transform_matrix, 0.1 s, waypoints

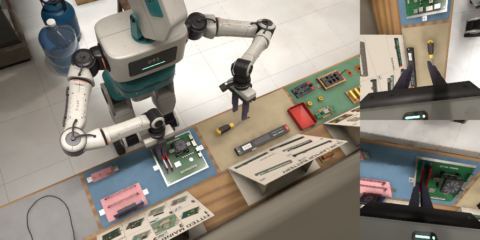R 422 -85 66, 31 0 -95, 1 100 0, 5. L 422 297 178, 34 5 -94, -94 -9 -34, 50. Base. Camera 770 -302 1335, -34 27 -90, 46 89 9
right matrix: -0.952 0.007 0.307 0.422 0.007 1.000 -0.001 -0.085 -0.307 0.002 -0.952 0.066; gripper: 0.005
left matrix: 0.096 -0.937 0.336 0.422 -0.995 -0.085 0.046 0.297 -0.014 -0.339 -0.941 0.178; gripper: 0.050
base: 0.000 0.000 0.000

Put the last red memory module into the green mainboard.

right matrix: -0.952 0.011 0.306 0.422 0.012 1.000 0.000 -0.086 -0.306 0.004 -0.952 0.063; gripper: 0.000
left matrix: 0.096 -0.937 0.336 0.422 -0.995 -0.086 0.046 0.297 -0.014 -0.339 -0.941 0.178
